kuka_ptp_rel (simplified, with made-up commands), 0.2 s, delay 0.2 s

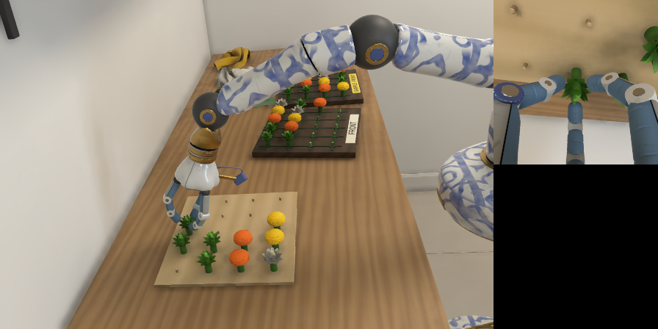R joints -13 63 -14 53 17 46 -71, 760 90 49, 33 5 -94, 32 93 16, 29, tips 0 -22 146, 19 12 146, -21 11 146. Torso joints 512. Base. Camera 469 1045 663, 14 -88 -45, -99 -10 -11

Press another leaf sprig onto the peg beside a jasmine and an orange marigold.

PTP_REL {A1 -0.60, A2 -2.62, A3 -2.39, A4 1.93, A5 2.42, A6 1.26, A7 -2.00}
GRIP(14.5)
